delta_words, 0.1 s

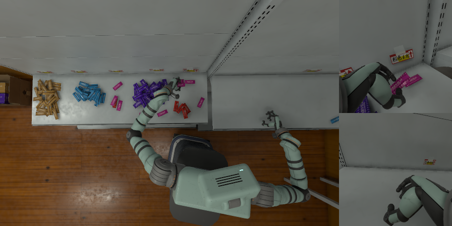R 551 1048 20, -55 79 27, 44 0 90, 22, tips 13 15 90, 13 63 92, 5 36 62. L 56 1114 231, 58 81 -2, -3 -1 -100, 12, tips 14 -22 91, 14 -55 92, 5 -38 52. Base. Camera 1174, -1 100 4, 100 1 0

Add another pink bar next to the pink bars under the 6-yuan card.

R right 0 open 1t500500500i499500500m500500500 L right 20 down 14 away 5 ccw 2 tipright 2 close 12t499495498i501507497m500500500 B500500500
